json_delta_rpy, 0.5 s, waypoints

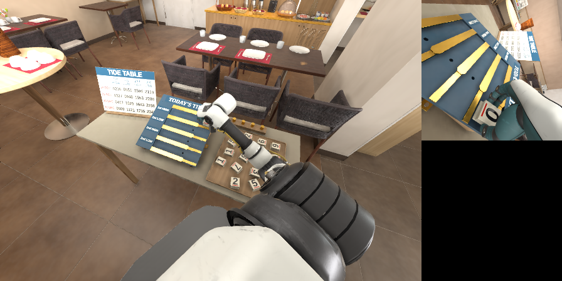R 502 -408 139, 20 -38 -90, 88 47 0, 34, tips 15 21 124, 24 70 125, 6 70 125, -10 42 56, -22 42 51. Base. Head -40 50. Camera 64 -55 674, 47 -41 -78, -64 -77 2

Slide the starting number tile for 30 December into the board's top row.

{"arm": {"position": {"x": 1.4, "y": 0.9, "z": -8.7}, "rotation": {"roll": 2.9, "pitch": 1.9, "yaw": 0.4}, "grip": 0.21, "thumb": {"thumb_x": 1.9, "thumb_y": 22.2, "thumb_z": -5.9}, "index": {"index_x": -1.2, "index_y": -12.0, "index_z": -3.0}, "middle": {"middle_x": -0.4, "middle_y": -10.9, "middle_z": -3.9}, "ring": {"ring_x": -0.1, "ring_y": 0.2, "ring_z": -0.2}, "little": {"little_x": 0.4, "little_y": -0.1, "little_z": 0.2}}, "base": {"forward": 0.0, "left": 0.1, "turn_left": 0.0}, "head": {"pan": 0.1, "tilt": -0.1}}
